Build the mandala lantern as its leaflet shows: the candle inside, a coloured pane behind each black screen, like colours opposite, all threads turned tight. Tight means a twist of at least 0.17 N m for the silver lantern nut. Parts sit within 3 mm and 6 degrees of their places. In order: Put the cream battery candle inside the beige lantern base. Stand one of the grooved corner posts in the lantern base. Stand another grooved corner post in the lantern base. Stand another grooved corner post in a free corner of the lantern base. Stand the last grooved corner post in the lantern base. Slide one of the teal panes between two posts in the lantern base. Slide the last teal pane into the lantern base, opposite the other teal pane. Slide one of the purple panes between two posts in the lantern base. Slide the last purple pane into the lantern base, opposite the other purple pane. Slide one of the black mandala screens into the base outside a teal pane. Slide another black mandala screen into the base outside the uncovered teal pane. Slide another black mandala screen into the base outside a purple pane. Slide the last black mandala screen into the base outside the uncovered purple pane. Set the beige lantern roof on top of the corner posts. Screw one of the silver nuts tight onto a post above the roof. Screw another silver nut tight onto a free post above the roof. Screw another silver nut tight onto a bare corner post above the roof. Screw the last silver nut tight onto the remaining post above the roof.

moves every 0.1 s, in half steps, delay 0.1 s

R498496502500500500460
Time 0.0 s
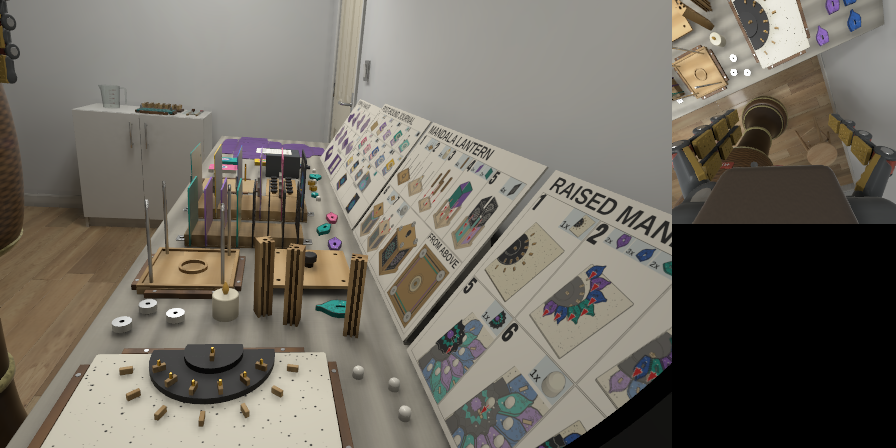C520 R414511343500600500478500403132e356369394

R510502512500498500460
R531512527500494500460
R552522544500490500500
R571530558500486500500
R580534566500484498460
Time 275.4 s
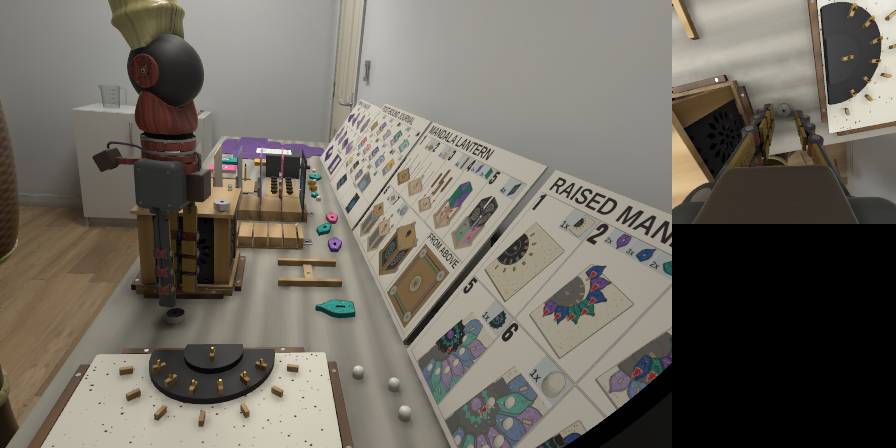C520 R453575381500600500495500400034e407412393

R496534499500488500500
R496540499500490500500
R500530498
R498516500
hold
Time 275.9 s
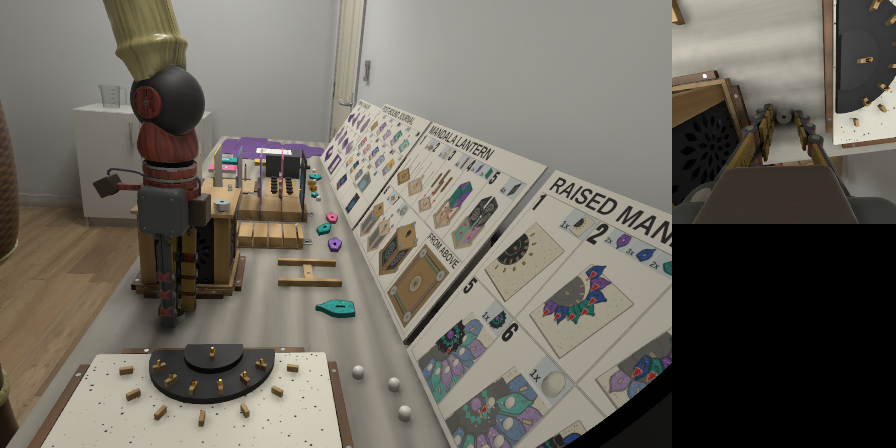C520 R453584381499600500502500400034e410419392

hold
R496496499500500498480
hold
hold
hold
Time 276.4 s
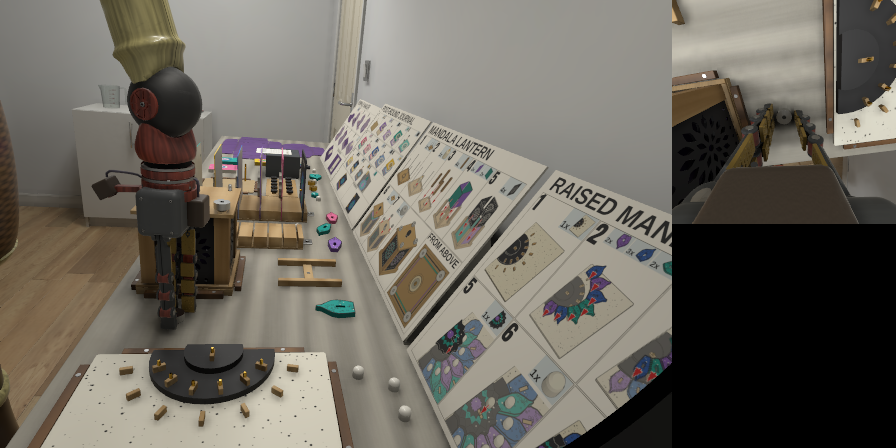C520 R452584381500600500502500400033e410419392

hold
hold
hold
hold
hold
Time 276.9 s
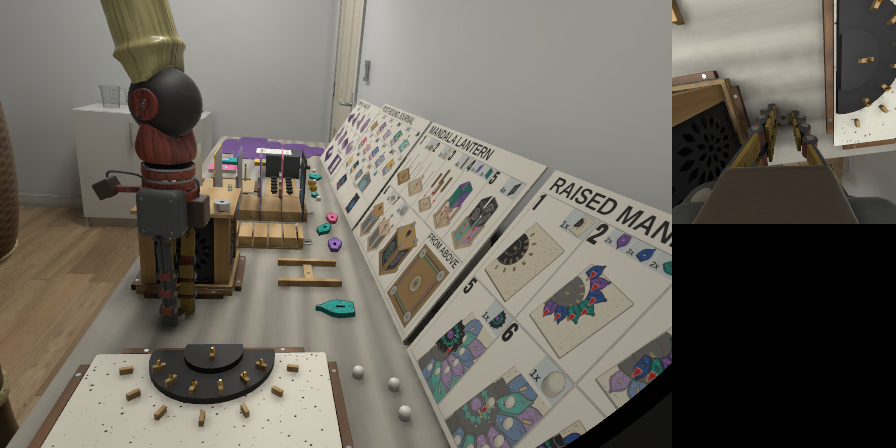C520 R452584381500600500502500400022e410419392

hold
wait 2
R498472500
R498446500
R498424498
R496416499
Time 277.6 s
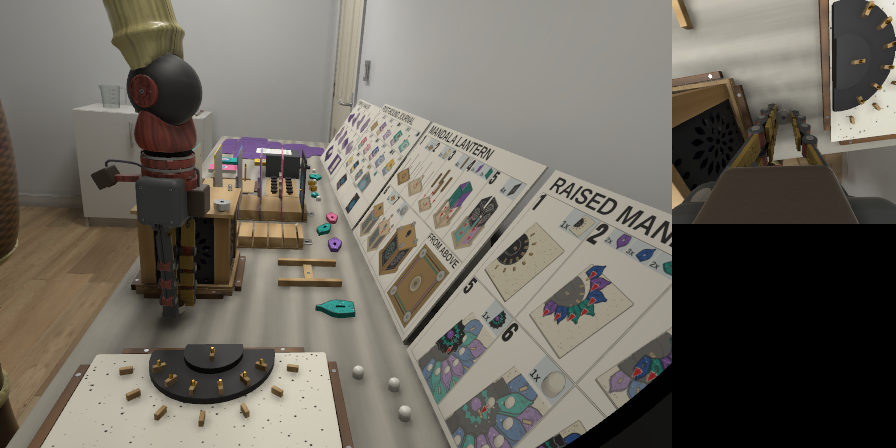C520 R452577381501600500502500400022e406411393

R498410500
R498410500
R500412498
R500412498500498502500
R498410502502492502500
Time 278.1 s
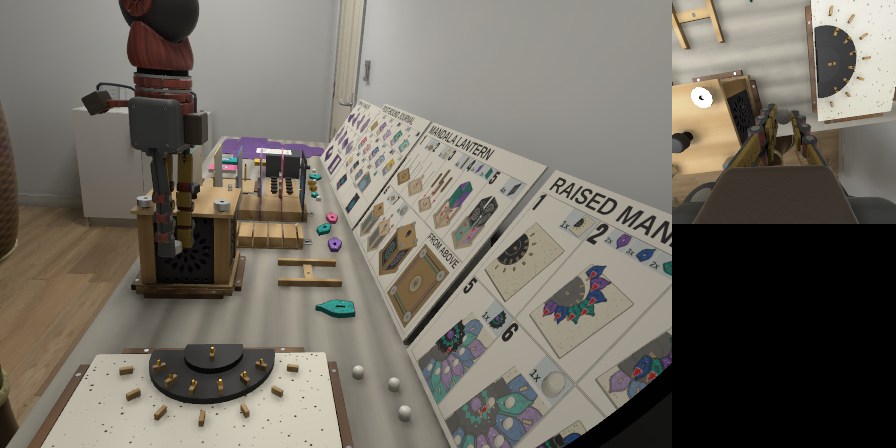C520 R453553381501600500502500400022e395394396

R497414512502480502500
R502438531500446500500
R505466552500414500500
R507488563500398500500
R507498563502394500500
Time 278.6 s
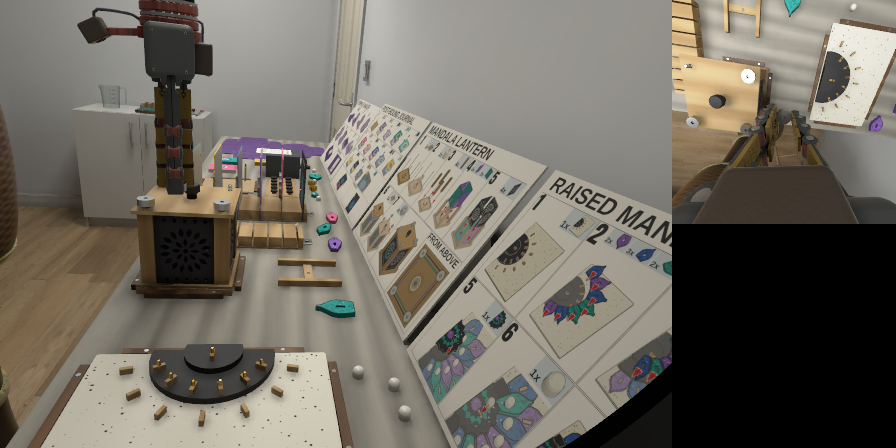C520 R453537388500600500540500408022e389386401

R505502562502394500500
R505500560502396500500
R503500562502396498500
R503500562502394498500
R503500562502394498500
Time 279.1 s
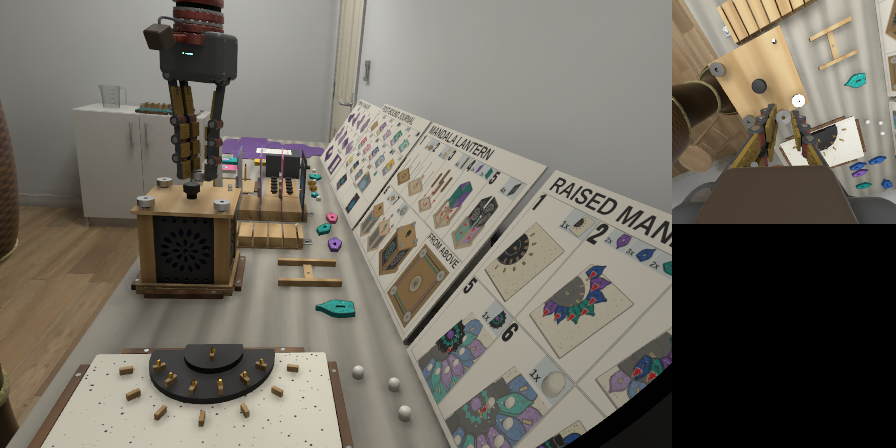C520 R456538406500600500599500484022e390386410

R505500560502394500500
R505500560502394500500
R505498560502396498500
R506498559502400498500
R503498552502410500500
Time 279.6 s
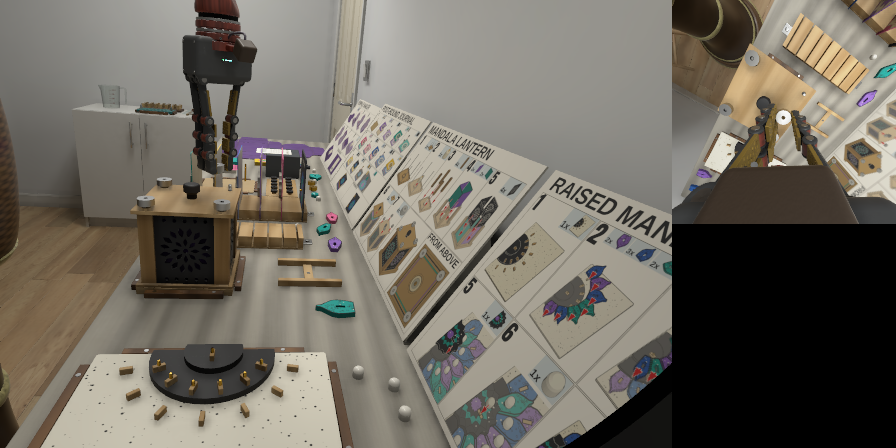C520 R458539425500600500558500581022e392387420

R502500539502432500500
R501500525502454498500
R500500510500476498500
R498500500
hold
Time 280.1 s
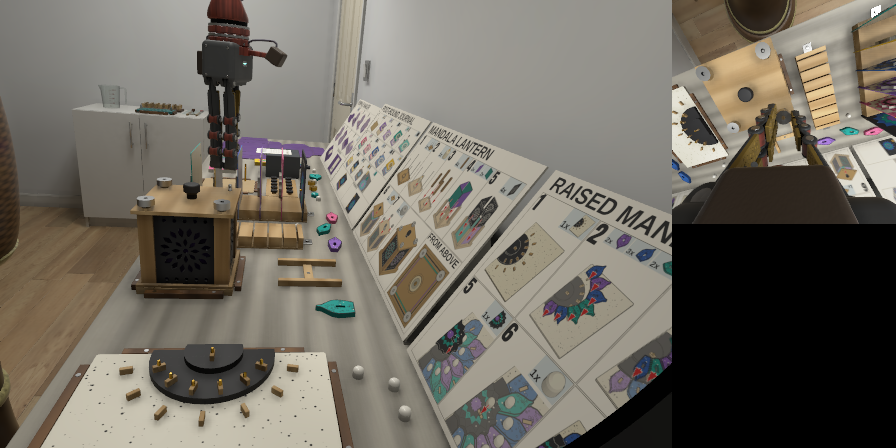C520 R459540433500600500515500599022e393389424

hold
hold
R502508500
R504520501
R502522498
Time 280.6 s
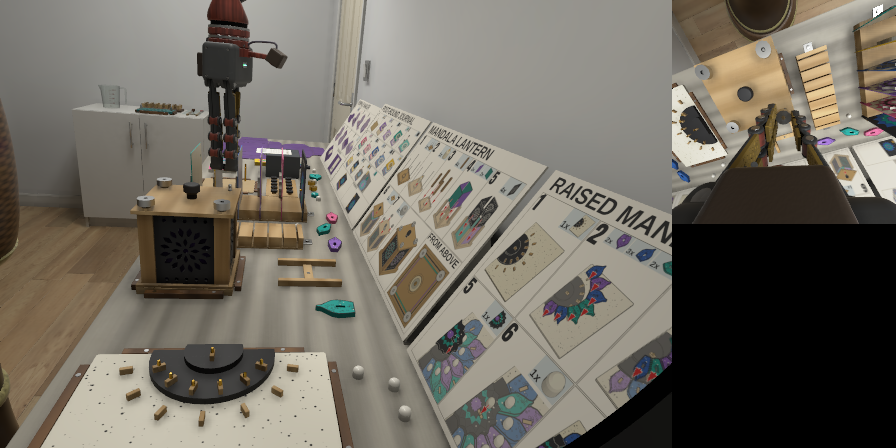C520 R459542433500600500515500599022e395391424

R500518498
R498510498
R497506497
R498504500
R498504500
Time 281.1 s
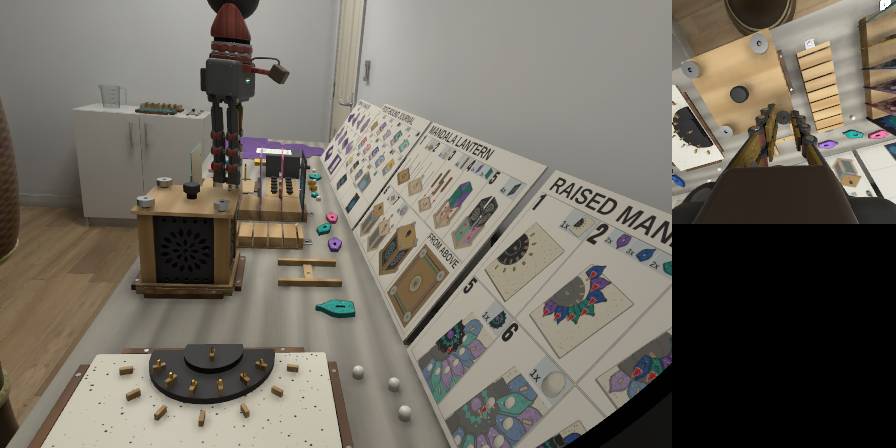C520 R460546433500600500515500599022e397393424

R498506500
R497508497
hold
hold
R498496498
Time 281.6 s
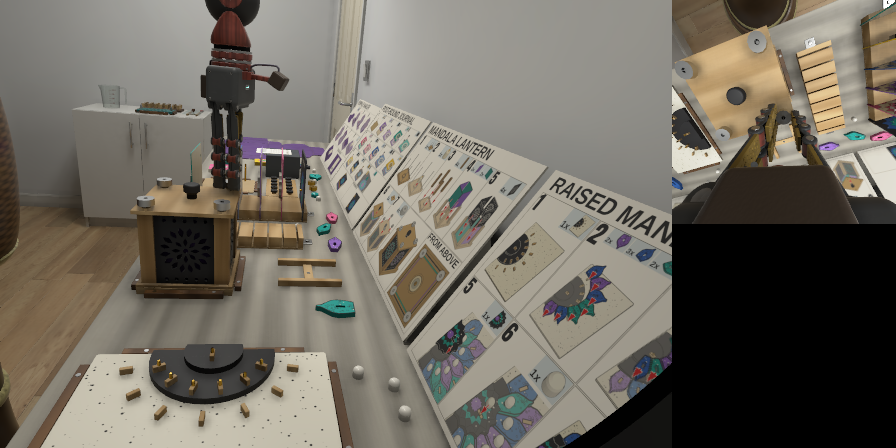C520 R460549433500600500515500599022e398394424

hold
R498496498500508500500
R498496498500548500500
R498496498500594498500
R497496495500614498500
R497496495500616500500
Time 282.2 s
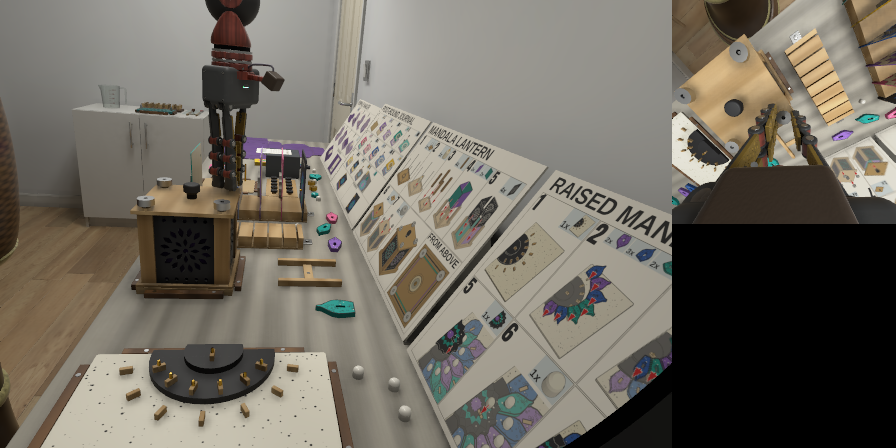C520 R460549433501600500559500581022e398394424

R497496495500616500500
R497496497500616500500
R497496497500616500500
R497496497500616500500
R497496497500616500500
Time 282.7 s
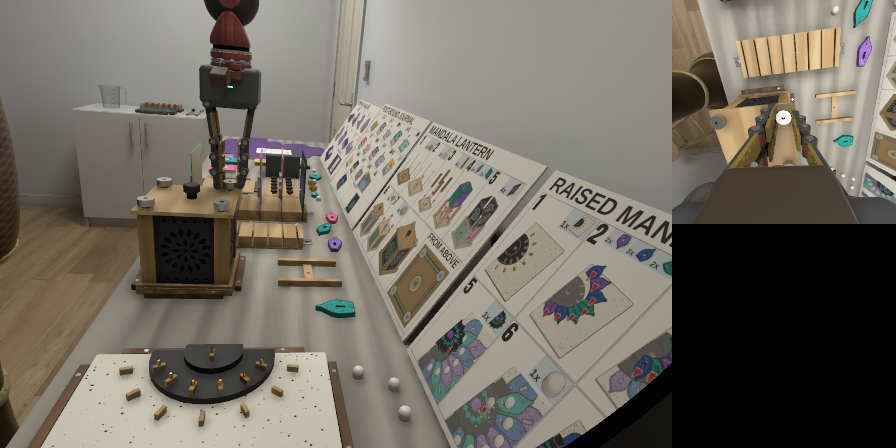C520 R460549433500600500600500495022e398394424

R497496497500616500500
R497496497500618500500
R497496497500618500500
R496496499500616500500
R496496499500616500500
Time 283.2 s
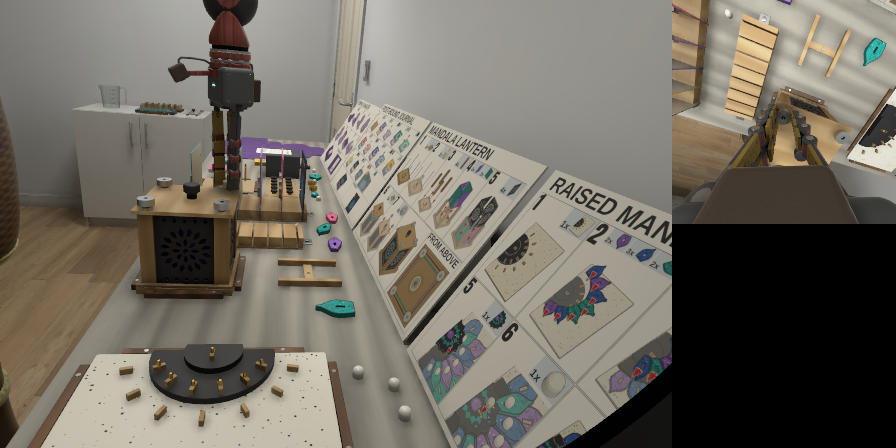C520 R460549433501600500530500405022e397394424

R496496499500616500500
R496496499500616500500
R496496499500618500500
R496496499500618500500
R498496500500616500500
